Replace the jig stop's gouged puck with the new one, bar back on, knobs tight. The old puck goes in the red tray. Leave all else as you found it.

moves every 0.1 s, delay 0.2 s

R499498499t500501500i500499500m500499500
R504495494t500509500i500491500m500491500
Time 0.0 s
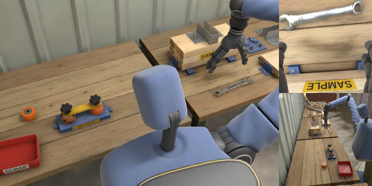C545 R605734534500600500404500472152t500408677i515590678m485590678e670621447

R512490487t500512500i500488500m500488500
R522483478t500511499i500489499m500489499
R529478470t500508499i500490499m500490499
R532475467t500506500i500489500m500489500
R533475466t500506500i500488500m500488500e515502456
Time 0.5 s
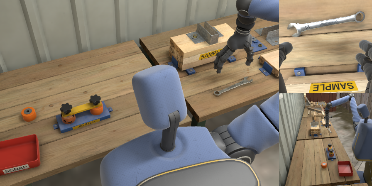C545 R612730528500600500404500472133t500421677i515577678m485577678e674622440

R531477468t500506500i500488500m500488500e501487453
R528478471t500507500i500488500m500488500e486472451
R524480476t500508500i500488500m500488500e482472457
R520484480t500509500i500488500m500488500e490485468
R514490486t500509500i500488500m500488500
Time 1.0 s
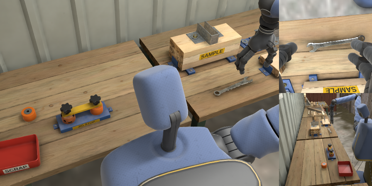C545 R627719514499600501404499472108t500430677i515561678m485561678e678619416

Rt500509500i500490500m500490500
Rt500509500i500495500m500495500
Rt500510500i500497500m500497500
Rt500510500i500498500m500498500
Rt500501500i500497500m500497500
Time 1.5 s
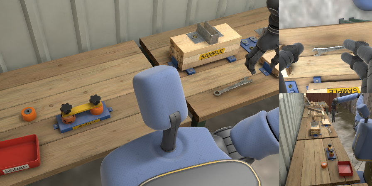C545 R633715509500600500404500472077t500445677i515545678m485545678e676615406

Rt500507499i500492499m500492499
R499497498t500501500i500499500m500499500
Rt500509499i500496499m500496499
R499497498t500502500i500504500m500504500
R499498498
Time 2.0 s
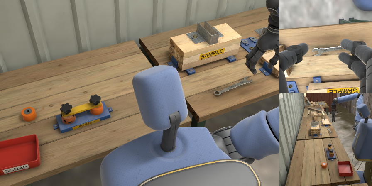C545 R633715508500600500404500472064t500453676i515540678m485540678e675614406

hold
hold
B499501503
B497502511
B495504520
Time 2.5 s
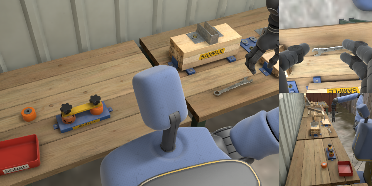C545 R633715508500600500404500472064t500456676i515543678m485543678e675614405

B493505530
B490507538
B488508547
B486510555
B484511562
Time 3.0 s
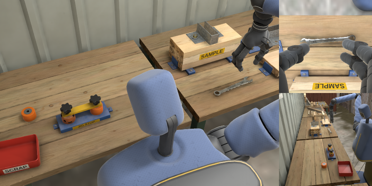C545 R617715514500600500407500463064t500456676i515543678m485543678e670614414

B482512569
B481513574
B480514578
B479514581
B478515584
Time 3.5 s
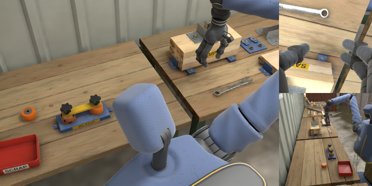C545 R575715521500600500419500442064t500456676i515543678m485543678e652614436

B478515585
B478515585
B478514585
B479514583
B480514580
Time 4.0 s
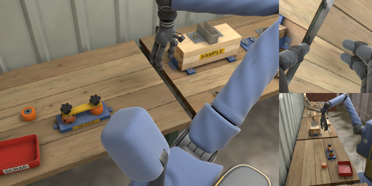C545 R522715516500600500440500420064t500456676i515543678m485543678e621614458

B480514576
B481513571
B483511565
B486510557
B488509549
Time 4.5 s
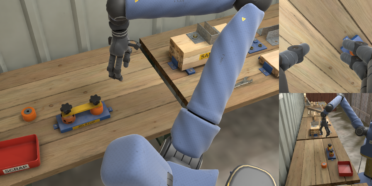C545 R478714498500600500464500407064t500456676i515543678m485543678e588614469

B489508542
B491506534
B494504524
B497502514
hold
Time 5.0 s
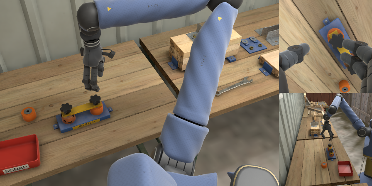C545 R456715483500600500478500402064t500456676i515543678m485543678e567614471

hold
hold
hold
R501503496500499500500
R501507493500497500500
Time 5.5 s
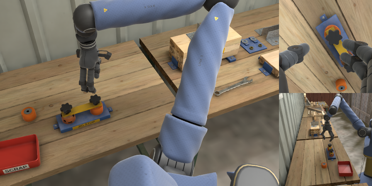C545 R453715481500600500481500402064t500456676i515543678m485543678e564614472

R501511491500495500500
R500511491500495500500
R500510492500496500500
R500508492500497500500
R501504494500498501500
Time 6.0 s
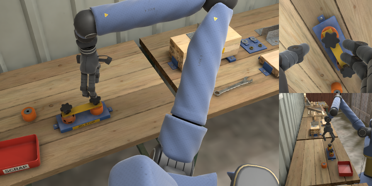C545 R453720478500600500487500401064t500456676i515543678m485543678e563616474

hold
hold
hold
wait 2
R501499499
R500499499
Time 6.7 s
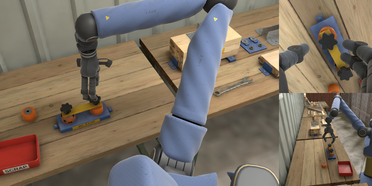C545 R453722477500600500489500401064t500456676i515543678m485543678e564618475

hold
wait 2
R502503498t500505500i500495500m500495500
R502508498
R502514498500499500500
R502516497t500505500i500496500m500496500
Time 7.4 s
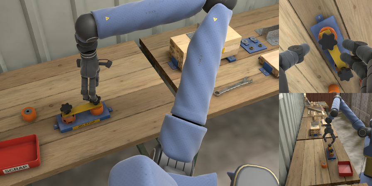C545 R453723476500600500489500401060t500458676i515541678m485541678e564618475

R502517497i500496500m500496500
R502514498t500505500i500496500m500496500
R501510498t500505500i500496500m500496500
R501505498t500505500i500496500m500496500
Rt500505500i500496500m500496500
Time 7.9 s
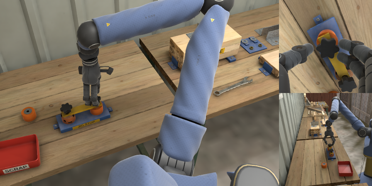C545 R454731476500600500490500400048t500465676i515535678m485535678e563622480

R501499499t500504500i500496500m500496500
Rt500499500i500496500m500496500
R500499498500497500500t500499500i500496500m500496500
R500499498500481500500i500501500m500496500
R499498499500463500500m500496500
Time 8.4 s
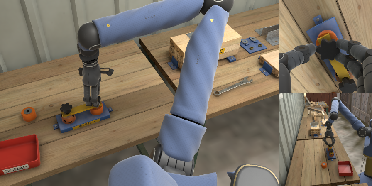C545 R454732476500600500490500400039t500469677i515530678m485530678e563623480

R499498499500453500500m500496500e497492494
R500499499501451500500m500495500
R501498498501451500500
R501498499500455500500m500494500
R500499499500471500500
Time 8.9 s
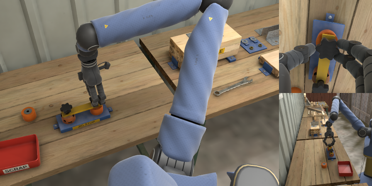C545 R453732476500600500557500418039t500468677i515531678m485528678e561620478

Rm500493499
R501499500500498501500m500492499
Rt500501500m500497499
Rt500509498i500494499m500491497
R501499499500500500500t500516495i500489497m500486495
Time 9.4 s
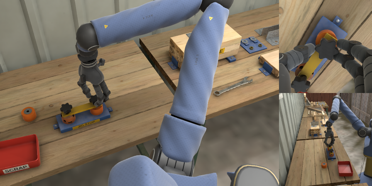C545 R453732475500600500582500442038t500468677i515531678m485526679e561618476

Rt500521493i500485496m500481493
R501498499i500488497
Rt500520493i500487497m500481494
R501498499500500500500
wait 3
Rt500519494i500488497m500482495
Rt500509498i500494499m500491498
R500498500501501500500t500499500i500501500m500500499
Rt500498500i500502500m500502500
R500499498t500497500i500503500m500502500
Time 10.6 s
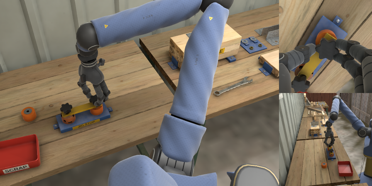C545 R453732475500600499582499443034t500470676i515528677m485525679e561618477

R500499490t500496500i500503500m500503500
R500499482t500492500i500508500m500513499
R504499483t500490500i500509500m500513499
R509498486500501500500t500493500
R510498482500504500500t500497500m500504500
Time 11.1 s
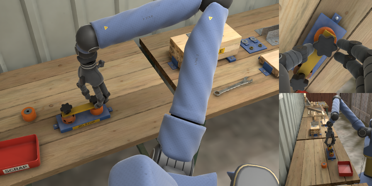C545 R453732472500600500582500442045t500464676i515533678m485531679e560618476

R508498475500507500500
R511499475500508500500t500503500
R517498482500509500500t500505500
R523498492500509500500
R526499503499509500500t500505499
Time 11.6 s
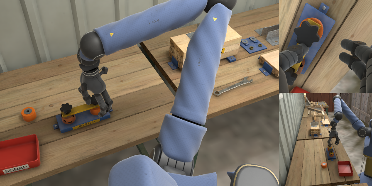C545 R457732462500600501577500436063t500455677i515540678m485541678e564618475

R524499514499509500500t500502500
R517499521499508499500t500498500
R506499524500508499500t500495501
R496499523501508499500t500494501
R486499518501507500500t500494501
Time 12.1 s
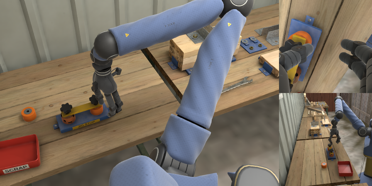C545 R468732465499600500567500426054t500464676i515540678m485541678e576622474

R478499511500507500500t500493501
R472499501500506500500e471494508
R469498492501506500500t500495500e468492507
R472498481501506500500t500499500e472494506
R479498475500506500500t500502500
